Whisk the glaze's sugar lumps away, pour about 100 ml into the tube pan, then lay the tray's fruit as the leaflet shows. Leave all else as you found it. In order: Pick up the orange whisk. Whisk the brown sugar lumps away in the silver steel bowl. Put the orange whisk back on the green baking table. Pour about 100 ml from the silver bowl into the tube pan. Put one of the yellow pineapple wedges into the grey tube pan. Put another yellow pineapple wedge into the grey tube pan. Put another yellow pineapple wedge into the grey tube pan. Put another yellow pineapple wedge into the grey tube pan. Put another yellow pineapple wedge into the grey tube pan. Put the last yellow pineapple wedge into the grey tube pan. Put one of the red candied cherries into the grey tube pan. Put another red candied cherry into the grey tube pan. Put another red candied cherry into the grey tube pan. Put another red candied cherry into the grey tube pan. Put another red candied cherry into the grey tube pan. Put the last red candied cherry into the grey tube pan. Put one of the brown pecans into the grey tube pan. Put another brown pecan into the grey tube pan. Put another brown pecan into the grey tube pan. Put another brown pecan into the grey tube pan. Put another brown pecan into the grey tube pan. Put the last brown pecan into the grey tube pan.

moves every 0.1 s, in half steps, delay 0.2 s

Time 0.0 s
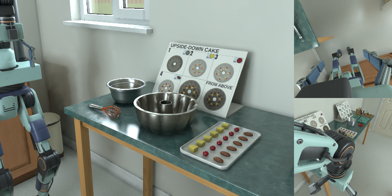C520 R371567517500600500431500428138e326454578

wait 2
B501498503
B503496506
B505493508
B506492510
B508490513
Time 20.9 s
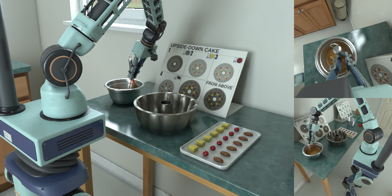C520 R487584567462587532566501575014e498478471

hold
hold
hold
hold
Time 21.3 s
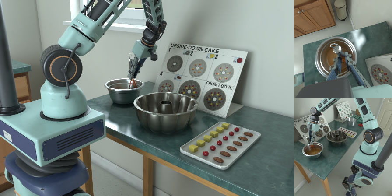C520 R487584567462587532566501575014e498478471

hold
hold
R459500510
R418500513501500496500
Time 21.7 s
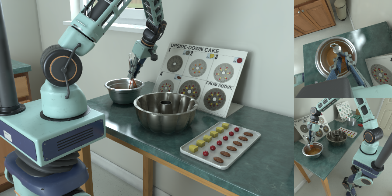C520 R487584567462587532566501575014e498478471

R410500483501500496500
R438498445
R490498424
R534498432
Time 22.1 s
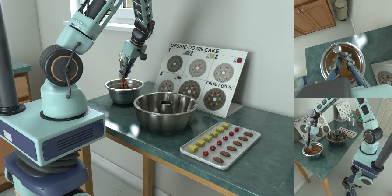C520 R474584567464587532566499575014e492474472

R565500466
R576500509
R552502551
R516500575
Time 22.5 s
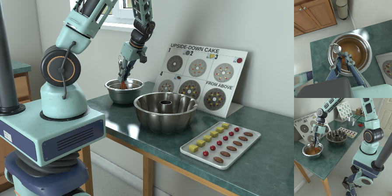C520 R479584554464587534566499575014e492470462

R466500568
R432500539
R426500488
R441498446
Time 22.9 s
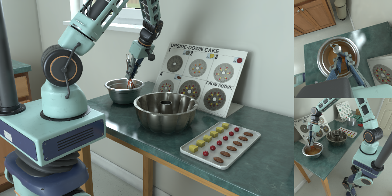C520 R483584567463587532565500576014e496477471

R488498424
R534498430
R566500468
R576500509
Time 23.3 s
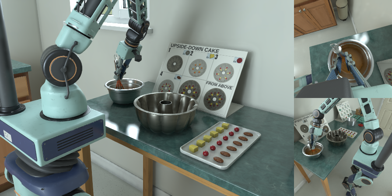C520 R472584559465587533566498575014e490470465

R555502553
R516500577
R466502568
R430500539
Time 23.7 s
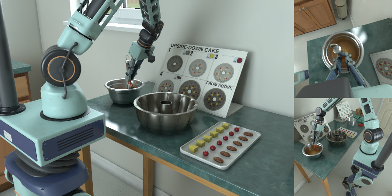C520 R485584559463587533566500575014e496474465

R426498488
R443498448e461462468
R489498426e480468452
R531500428e501482448
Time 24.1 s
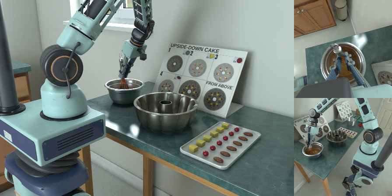C520 R474584567464587532566499575014e492474471

R567500464e525506470
R578500509e534524503
R553500553e529532535
R519500572e515530552
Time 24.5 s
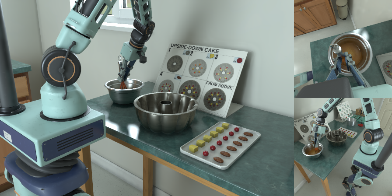C520 R479584554464587534566499575014e491470462

R493490546e496508530
R479476508e480484497
R470448482e464464471
R463424473e451454460
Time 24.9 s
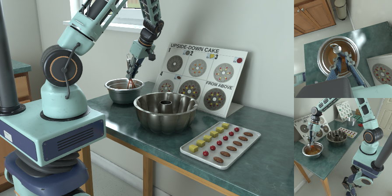C520 R485584565463587532565500576014e495476470

R474406483e448456463
R488402493e456468471
R498426501e472482483
R500454500e485490492
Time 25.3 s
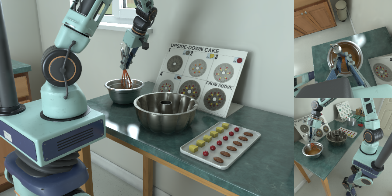C520 R478569561464587533566498575014e485467462

R500478500e494496495
hold
hold
hold
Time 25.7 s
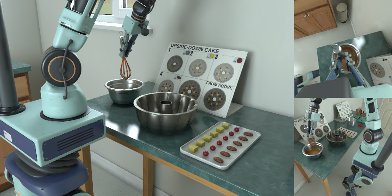C520 R478557561464587533566499575014e481464460

hold
hold
hold
hold
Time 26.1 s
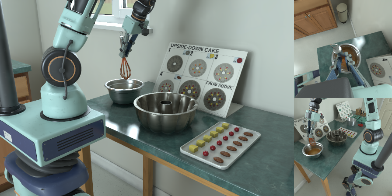C520 R478557561463587533566499575014e481464460

hold
hold
R491492492494500493500
R482484482487500485500
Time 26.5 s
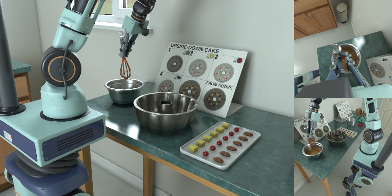C520 R478557561463587533566499575014e481464460

R464480469475500472500
R453488460466500462500
R446504459460502455500
R449522461457502454500
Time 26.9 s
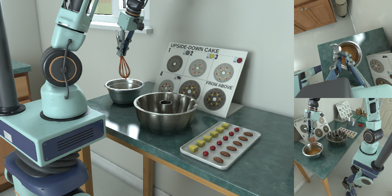C520 R474555557473593524566500575014e473461460

R454538463457500454500
R456550463459500454500
R457556460459500454500
R462560457459500454500
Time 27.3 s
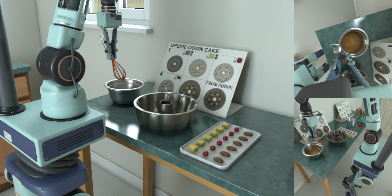C520 R463559548506600495566500575014e463461469

R468572453459500454500
R471582450459502454500
R478594452460502457500
R484606461466500462500
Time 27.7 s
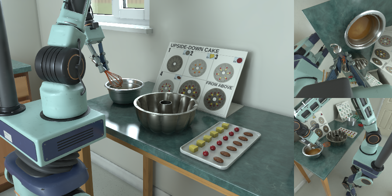C520 R455572539539586466566500576014e457471491

R492612473473500470500
R496606485481500478500
R500588492488500487500e480588552
R501568498494498493500e491566534
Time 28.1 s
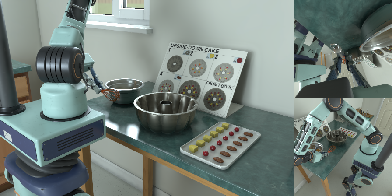C520 R452594531561559447566500575014e447493515

R500546500
R500532500500500500526
R500516500
hold
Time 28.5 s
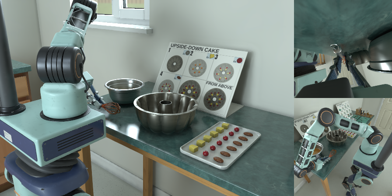C520 R452610529565551443566500575014e444509523

hold
hold
hold
hold
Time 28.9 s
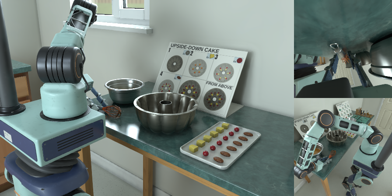C520 R452612529565551443566500575040e443510524

hold
R500484500
R499464504504504501500
R500436513516518504500
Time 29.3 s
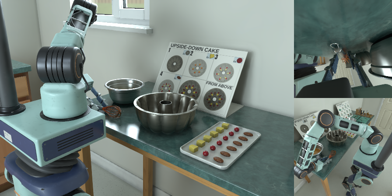C520 R452612529565551443566500575040e443510524

R503416524527534507503
R504406536540550507500
R504408549548560507500
R504418563551564502500
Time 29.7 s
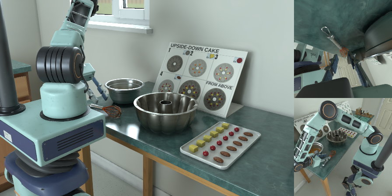C520 R452599532556559442575494566040e448499518

R505434576553564497500
R505458590553564489500
R508474600549564482500
R509492610547564476500
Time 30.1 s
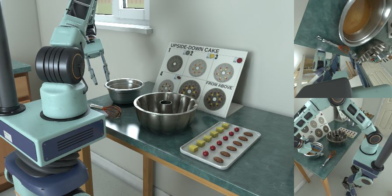C520 R453582545528581449596479520043e455484507

R508502612546562472500
R510510599540554474500
R511518580533544478500
R512526549521528488500
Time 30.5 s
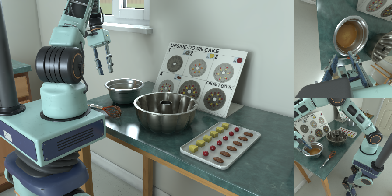C520 R454578568522592468587467465043e452486508

R509530518510512493500
R506522500
hold
hold
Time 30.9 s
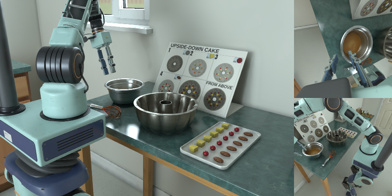C520 R457583580526594478573466440043e449490512

hold
hold
hold
hold
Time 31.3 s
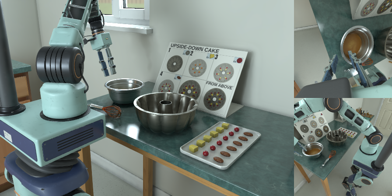C520 R457584579526594478573466440043e449490512

R503512497e510502499
R508528493500500500497
R516550489
R517564487500500500496
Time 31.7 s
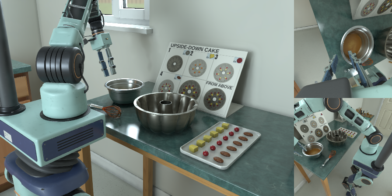C520 R457585579526594478573466440043e450490512

R518570484
R517562487
R514546490
R510532493
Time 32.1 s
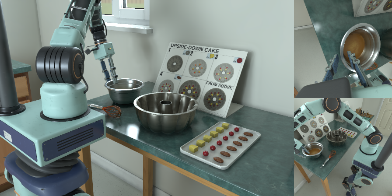C520 R461598576526594478573466440037e452493514

R505516494
hold
hold
R500500500500500500463
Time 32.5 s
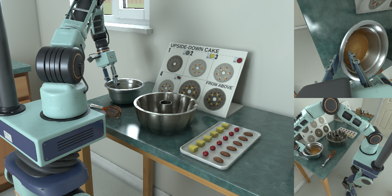C520 R463605575526594478573466440037e453495515

hold
hold
hold
hold
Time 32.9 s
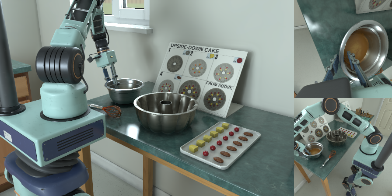C520 R463605575526594478573466440029e453494515

hold
hold
hold
R500490500
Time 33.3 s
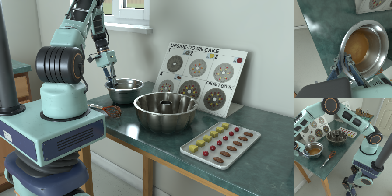C520 R463605575526594478573466440010e453494515

R500478500502500501500
R499456498
R500438494502500501500
R499422482504500505500
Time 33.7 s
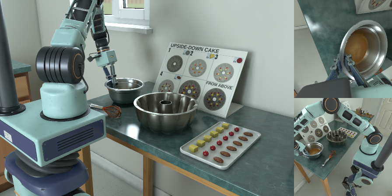C520 R463604575525595479573467440010e454493514

R499418467507500510500
R500424450510498514500
R502436437513500515500
R504444428513500517500
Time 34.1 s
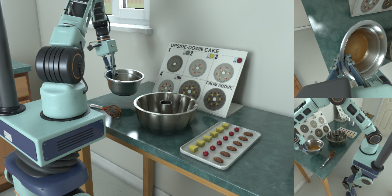C520 R462589571520597484575474439010e456481504

R508448427512500519500
R516454433512500519500
R522460441511500518500
R529466448513500517500
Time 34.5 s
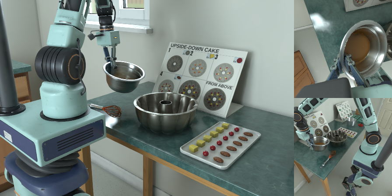C520 R464577557506600497577493437010e459465482

R531470456513500517500
R538472458511500518500
R543472460511498516500
R542476465511498516500
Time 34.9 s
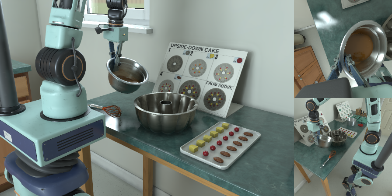C520 R469570545491599509577513437010e459458464

R539480468510500514500
R528484475507500510500
R518488482504500505500
hold
